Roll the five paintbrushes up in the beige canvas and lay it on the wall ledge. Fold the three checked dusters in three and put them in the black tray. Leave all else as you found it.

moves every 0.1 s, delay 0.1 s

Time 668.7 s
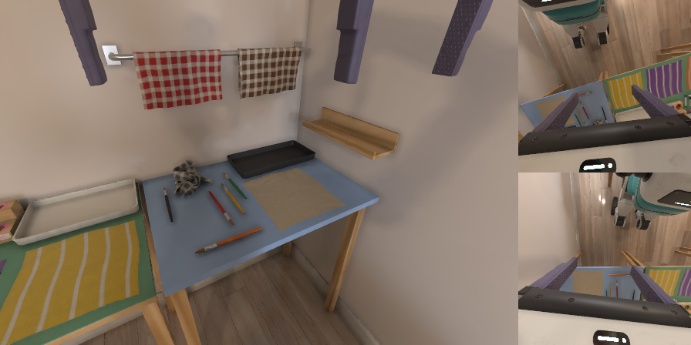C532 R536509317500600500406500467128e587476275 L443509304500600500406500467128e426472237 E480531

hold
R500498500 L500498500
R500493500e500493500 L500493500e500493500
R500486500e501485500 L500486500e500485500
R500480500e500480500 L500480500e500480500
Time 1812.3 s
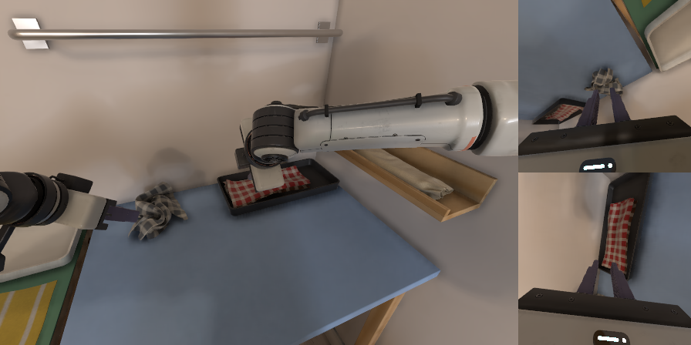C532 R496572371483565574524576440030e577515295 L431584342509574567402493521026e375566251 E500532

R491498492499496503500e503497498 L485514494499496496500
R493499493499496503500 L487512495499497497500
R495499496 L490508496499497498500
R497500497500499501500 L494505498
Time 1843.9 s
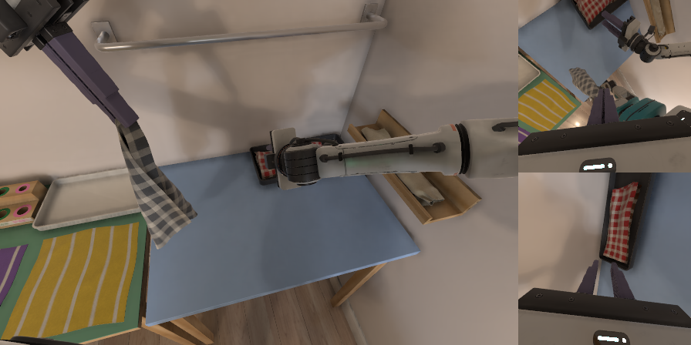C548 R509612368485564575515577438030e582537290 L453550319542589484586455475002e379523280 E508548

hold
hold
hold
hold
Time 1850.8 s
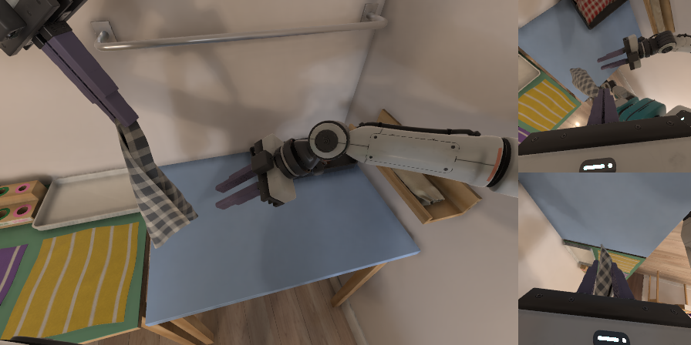C548 R477603323422563501511514402030e593546285 L453550319542589484586455475002e379523280 E508548

R485496480490495509500
R487496483492496508497
R492498488494498505497
R495499492496499503497
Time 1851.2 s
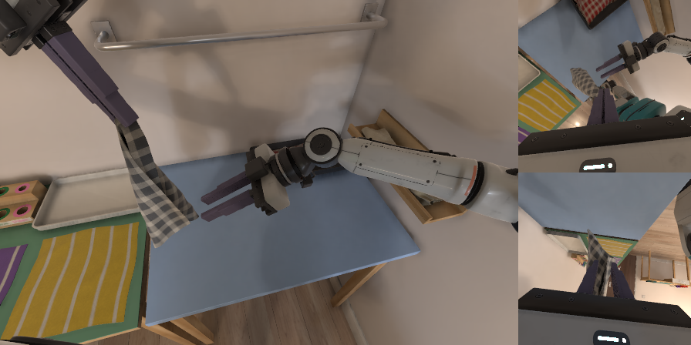C548 R471602315416552487516502401027e591556284 L453550319542589484586455475002e379523280 E508548

R497499497498499502500
R499500499
hold
hold
hold
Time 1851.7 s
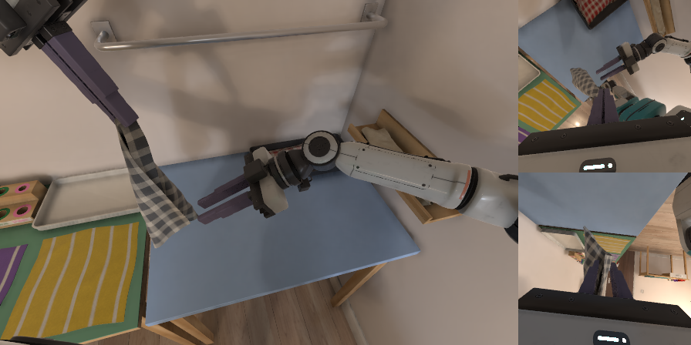C548 R470602313415550485517500402027e590559283 L453550319542589484586455475002e379523280 E508548

hold
R499500500
R498501500
R495503500
R493505499
R492505499e494498503
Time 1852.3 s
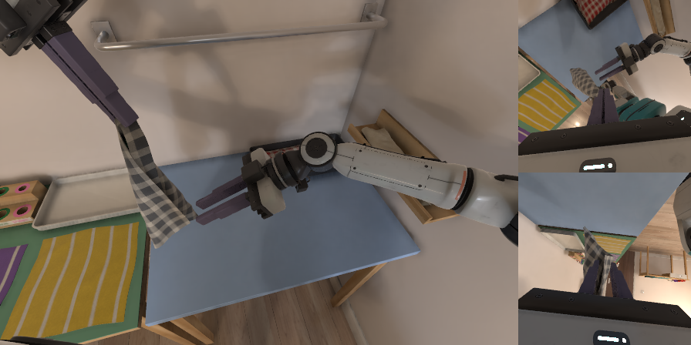C548 R469602313415550485518500402027e589559283 L453550319542589484586455475002e379523280 E508548

R491505499e493498503
R490505498e493501502
R490506498e493502502
R491506499e493503502
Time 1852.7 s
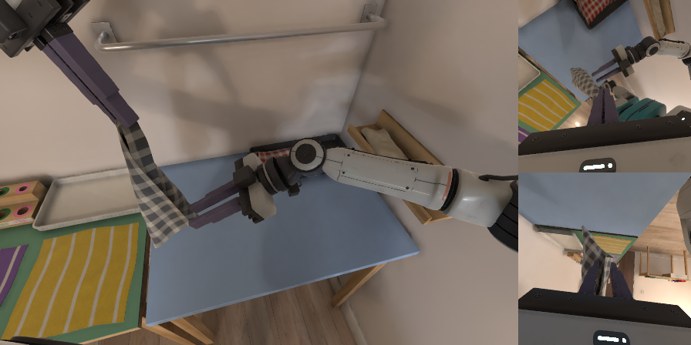C548 R464605312415550485518500402027e586560285 L453550319542589484586455475002e379523280 E508548

R491506499e492503502
R491506499500501499500e493503501
R490506498e492503501
R491505498e493503501
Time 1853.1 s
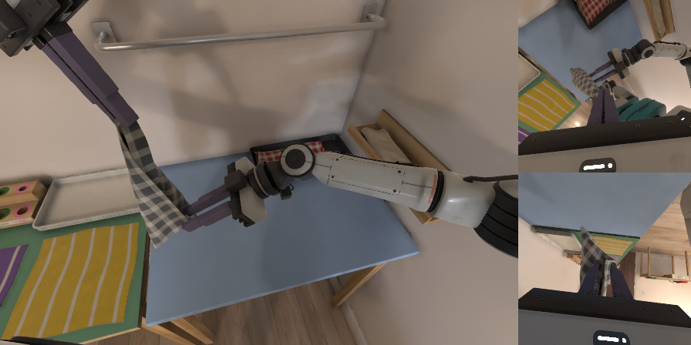C548 R460608312415550485517500401027e583561285 L453550319542589484586455475002e379523280 E508548

R493505499e494502501
R495503500e496501501
R497502500
R499501500
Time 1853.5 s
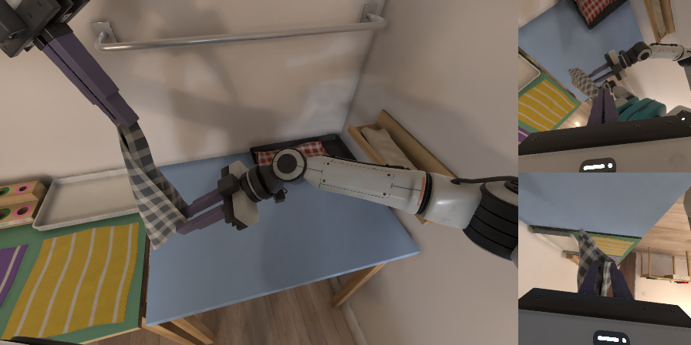C548 R457610312415550485517500401027e580562286 L453550319542589484586455475002e379523280 E508548

hold
hold
hold
hold
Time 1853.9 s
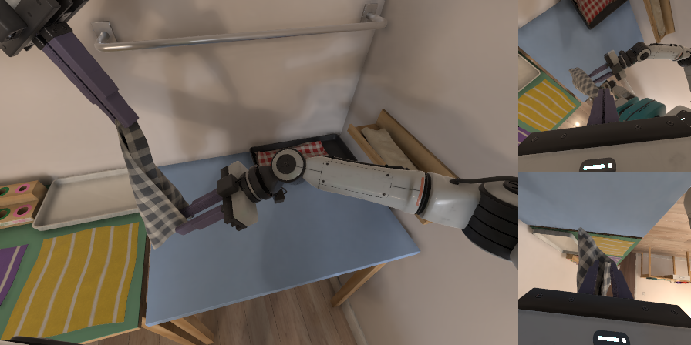C548 R457610311415550485517500401027e580562286 L453550319542589484586455475002e379523280 E508548

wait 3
R500500500501500500494
hold
R499499500500500500490
hold
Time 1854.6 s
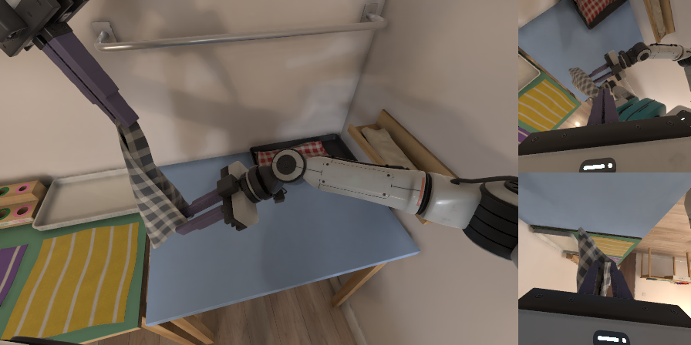C548 R457610311415551486517500401027e580562286 L453550319542589484586455475002e379523280 E508548

R499500500500500501495
hold
R500500500
hold
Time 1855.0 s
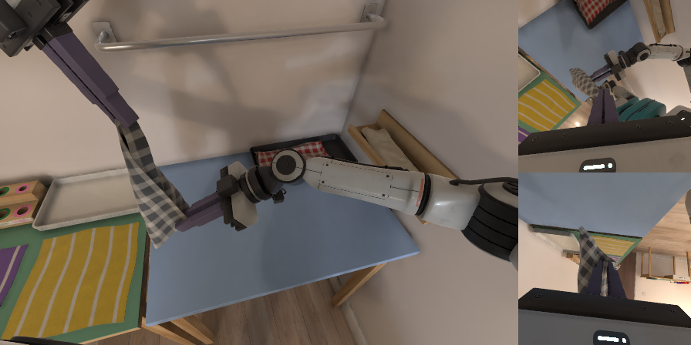C548 R457610311414550486517500401012e580563286 L453550319542589484586455475002e379523280 E508548

R500500499500500500488
hold
R500500500
hold
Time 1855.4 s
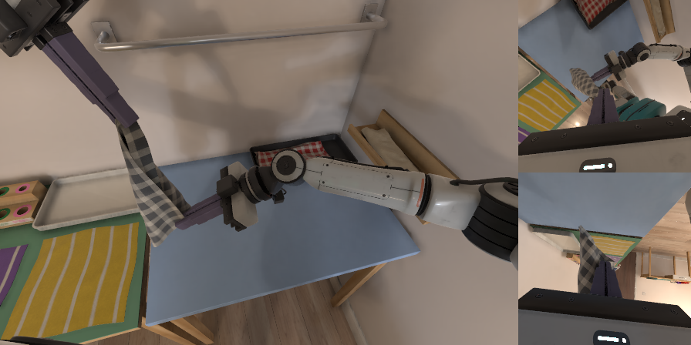C548 R457609311414550486517500401002e580563286 L453550319542589484586455475002e379523280 E508548

hold
hold
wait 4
R502499501500500499500 L500500500500499500500
R504498503501500498500 L500500501501497500500
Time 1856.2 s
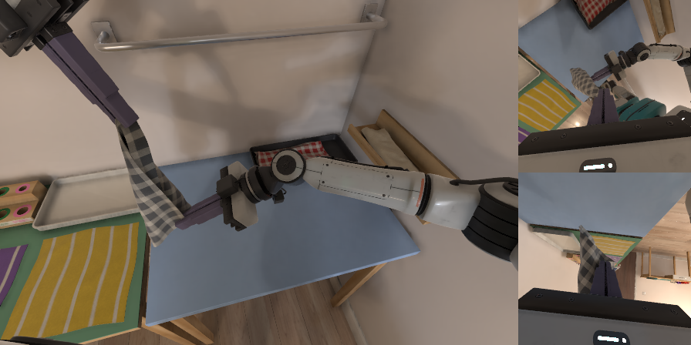C548 R457609311415550486517500401002e580563286 L453550319542589484586455476002e379523280 E508548

R508497505502501497500 L500499502501494499500
R512496507503501496500 L500498503501492499500
R515495509504501495500 L500498504501490499500
R517494510504502494500 L500499505501489500500
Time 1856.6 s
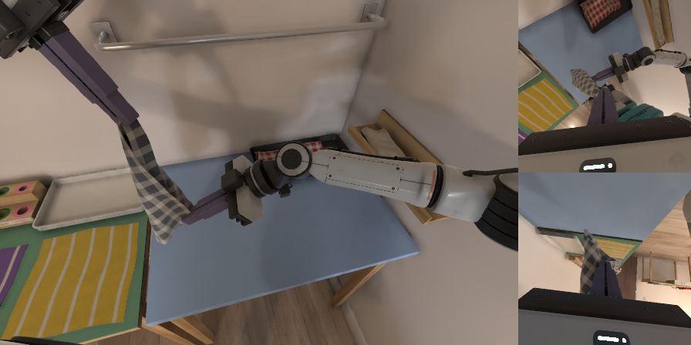C548 R461608314417555489515503401002e582559287 L453549320544589489588455483002e378523278 E508548

R518493511505502494500 L499499505501488500500
R517493510505502494500e509477502 L499498505502488499500
R517494510504502494500e507478502 L500498505502488499500
R517493510504502494500e507479501 L500498505501488500500
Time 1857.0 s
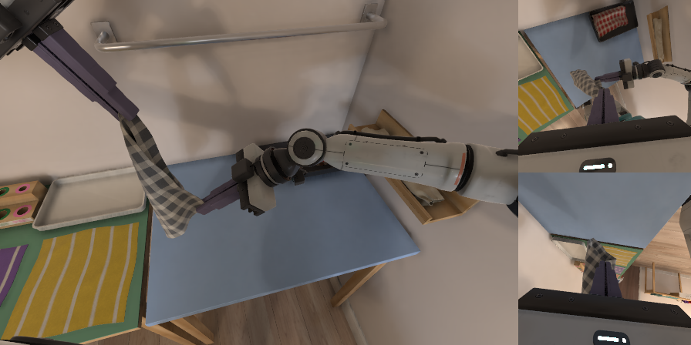C548 R469605319422562496513509401002e586550287 L453549322546589500589454498002e375524275 E508548

R518494511504502494500e507480500 L499498505501488500500
R518494511505501494500 L499499505502488499500
R517494510505501494500 L500499505502488499500
R517493510504502494500 L500498505501488500500
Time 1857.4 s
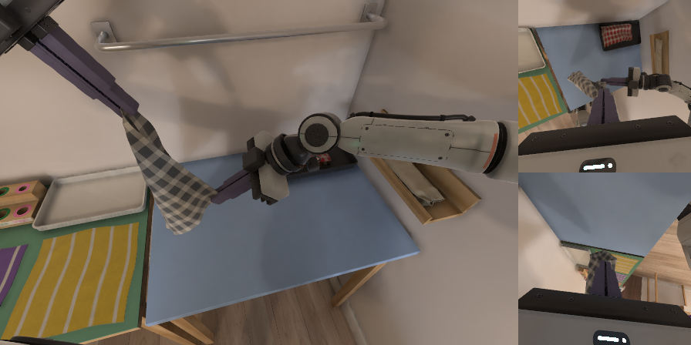C548 R477602323428569502511515402002e590541287 L452548324545589510587454514002e374524272 E508548

R518493511504502494500 L500499505501488500500
R517493511505502494500 L500500505501488499500
R516492511505502494500 L501501505502488499500
R516491511504502494500 L502502506502489500500
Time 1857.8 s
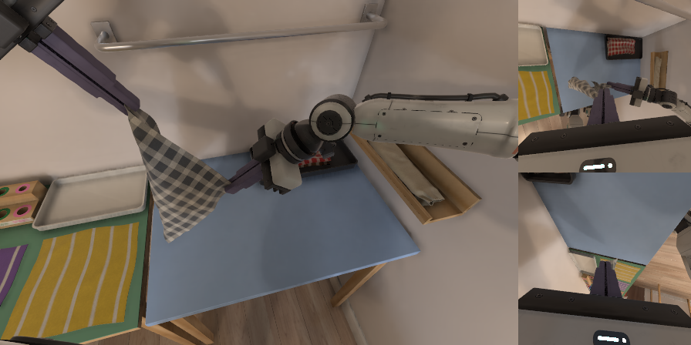C548 R484599328435575509510521403002e593534286 L453548327543588520583452529002e373524271 E508548

R516491512504502494500e501480498 L503503506501489500500
R516491512504502494500e502480497 L503504507501488499500
R515490511505502494500 L502505506502488499500
R516490511505502494500 L503504506502488499500
